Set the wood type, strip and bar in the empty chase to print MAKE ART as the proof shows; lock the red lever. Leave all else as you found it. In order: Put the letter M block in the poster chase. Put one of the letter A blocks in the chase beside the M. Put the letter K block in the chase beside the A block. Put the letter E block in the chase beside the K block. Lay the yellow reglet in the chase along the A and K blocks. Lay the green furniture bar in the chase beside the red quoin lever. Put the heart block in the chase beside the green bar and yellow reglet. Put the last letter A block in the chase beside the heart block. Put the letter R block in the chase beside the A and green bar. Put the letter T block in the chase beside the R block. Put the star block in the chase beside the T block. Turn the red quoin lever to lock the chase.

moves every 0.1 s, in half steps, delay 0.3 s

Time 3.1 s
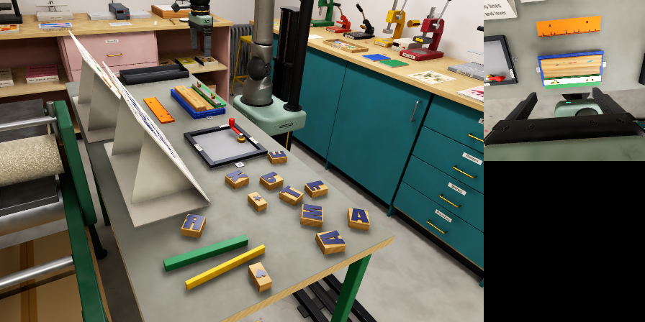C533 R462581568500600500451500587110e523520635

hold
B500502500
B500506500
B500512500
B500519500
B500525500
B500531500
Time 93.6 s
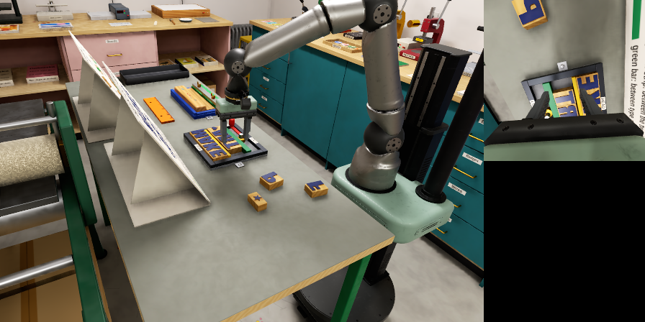C533 R497620470500600500405500470059e579525472

R524500406500576500500
R524500406500576500500
R528500403500578500500
R528502398500576500500
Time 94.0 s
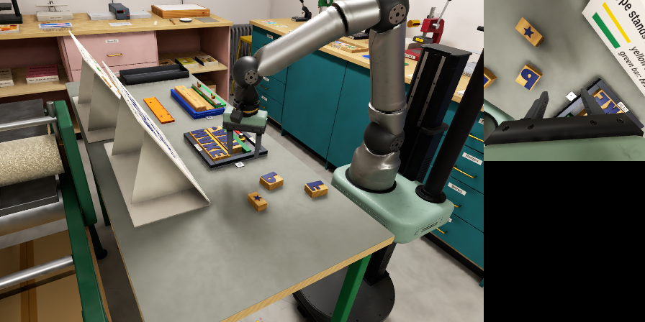C533 R504619445500600500406500534063e584524466

R528512403500566500500
R524524417500554500500
R513530450498532501500
R505530482
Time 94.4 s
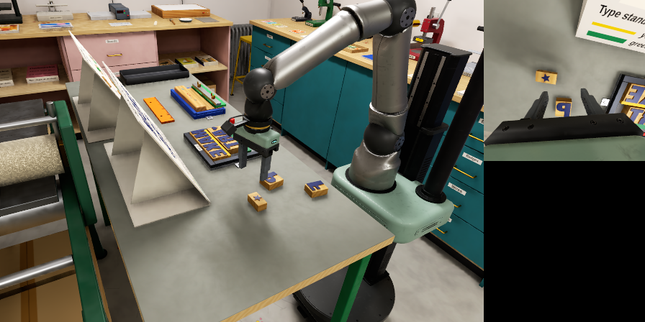C533 R510621423500600501438499579063e585525459

R499518498
R500508500
hold
hold
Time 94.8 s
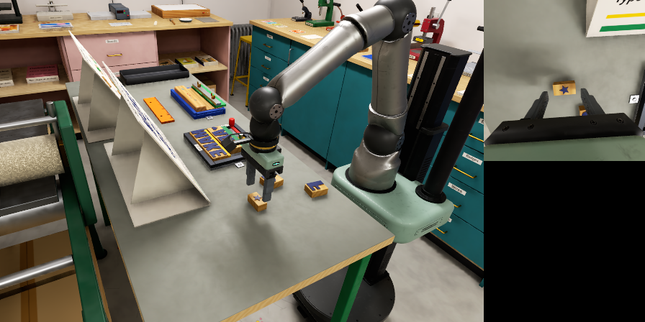C533 R512626416499600500450500586063e583527455

hold
R500508500
R501518502
R498520501
R498518501
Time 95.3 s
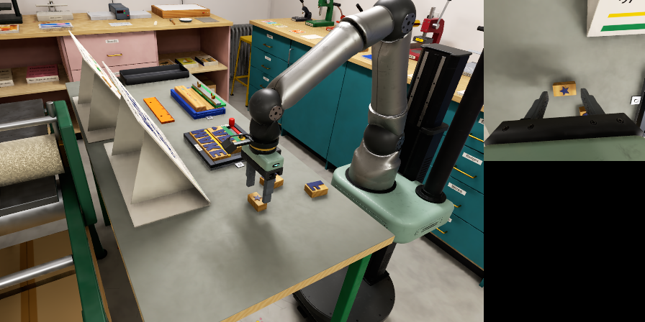C533 R512627416499600500450500586063e583527455

R500512500
hold
hold
R500500500500500500478
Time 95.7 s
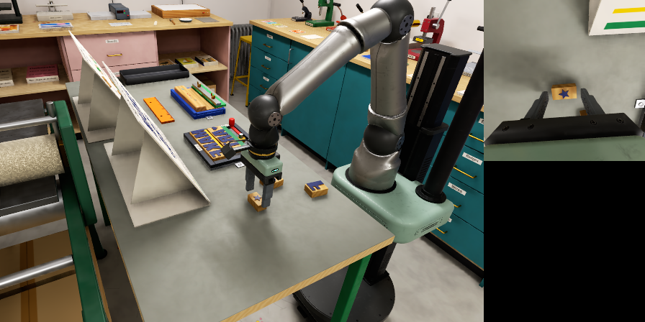C533 R512631416500600500450500586063e582528454

hold
hold
hold
hold
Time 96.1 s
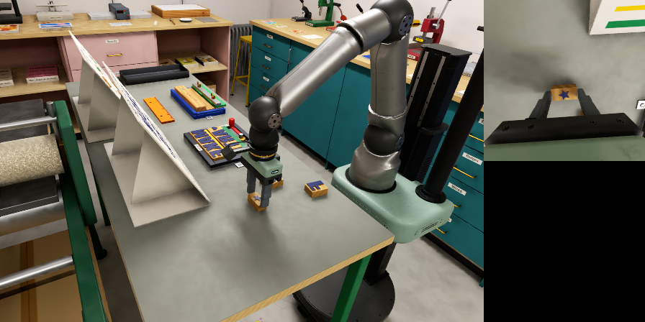C533 R512631416500600500450500586050e582528454

hold
R500486500
R499468504500504500500
R493444523500516500500
R487432546500532500500
R485442570499554498500
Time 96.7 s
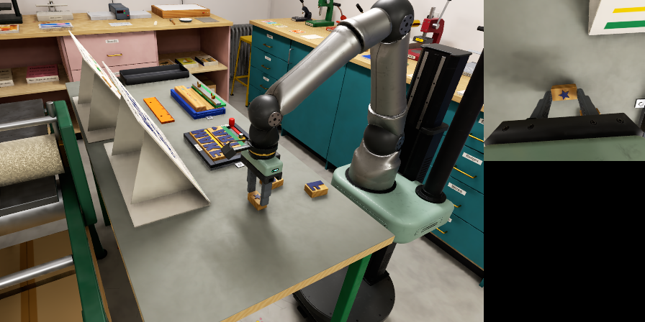C533 R512628416499600500451500587050e583527455

R481462584499570498500
R478480587502576499500
R479492585502576499500
R478500583500576500500
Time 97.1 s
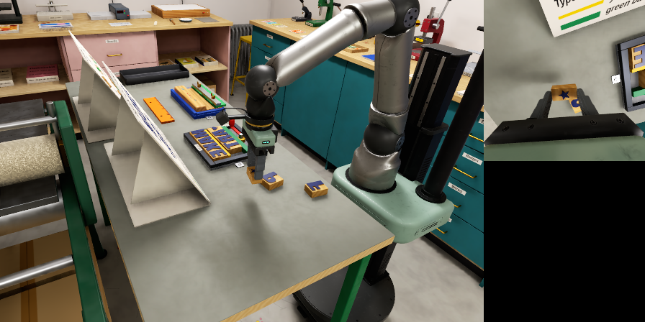C533 R508616431500600499488501599050e587524461

R479502585500578500500
R479500585500578500500
R479502586500576500500e490502501
R478510587502568499500
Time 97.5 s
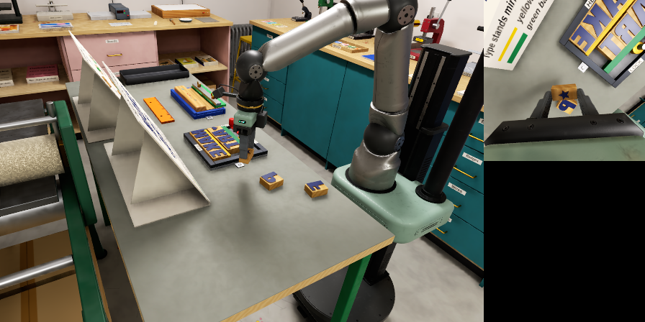C533 R504615450500600500546500589050e587524465

R479520578502558499500
R487528550501536502500
R497530518501512502500
R501520502
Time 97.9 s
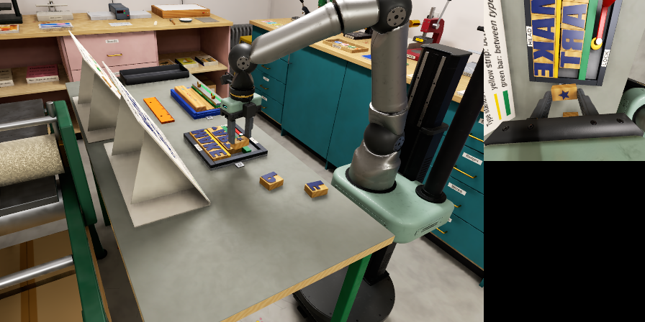C533 R499616466501600500582500558050e584524465

R500510500
hold
hold
R500500500
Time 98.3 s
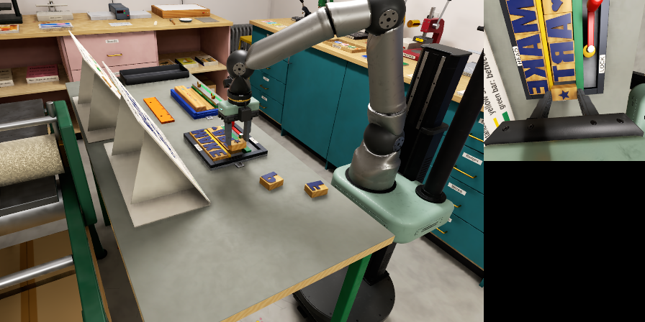C533 R499622471500600500587500549050e581526464

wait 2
R500506500
R502512499
R502514499
R500512500
R497510503
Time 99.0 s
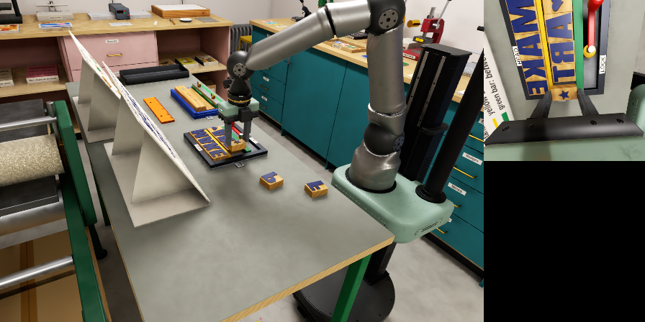C533 R499622471500600500587500549050e581526464

R497506505
R499508504
R503512501
R503514501
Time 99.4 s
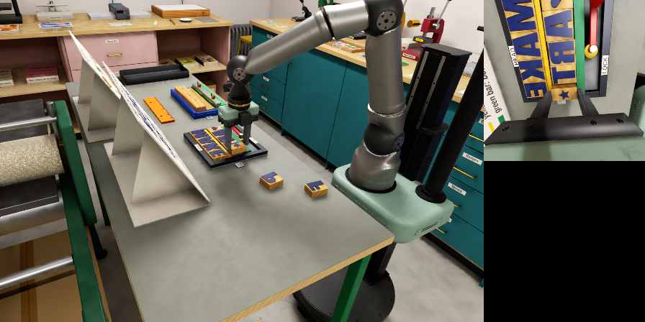C533 R498625471500600500587500549050e579526464

R500514500
R499512498
R500508500
hold
